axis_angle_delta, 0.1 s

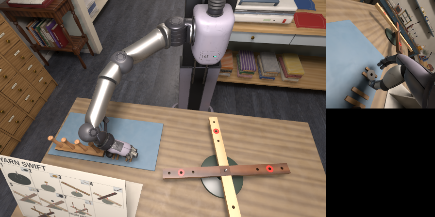R 538 -351 49, 0 0 -100, 20 98 0, 44, tips 13 11 104, 20 68 105, 6 67 105, -9 34 56. Base. Camera 786 -155 756, -56 -7 -83, -6 100 -5

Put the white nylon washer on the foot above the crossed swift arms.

position: 0.0 0.0 -2.3; rotation: -0.44 0.01 0.90 0.3; gripper: 4.4; thumb: 0.0 0.0 0.0; index: 0.0 0.1 0.0; middle: 0.0 0.0 0.0; ring: 0.0 0.0 0.0
base: 0.0 0.0 0.0
